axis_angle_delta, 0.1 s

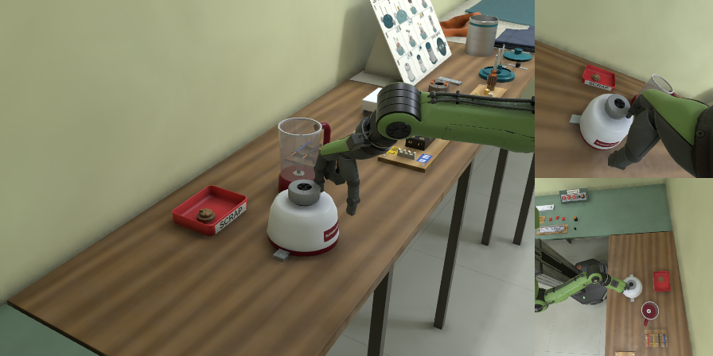R 390 -334 104, 4 5 -100, 78 -63 0, 50, tips 15 3 124, 12 92 125, 6 44 74, -10 40 66. Base. Camera 220 592 656, 27 -83 -48, -95 -30 0

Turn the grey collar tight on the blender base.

position: 0.1 2.3 0.0; rotation: 0.03 0.00 1.00 4.6; gripper: 4.5; thumb: 0.0 -0.1 0.0; index: 0.4 -0.8 0.1; middle: 0.0 0.0 -0.1; ring: 0.0 0.0 0.0
base: 0.0 0.0 0.0
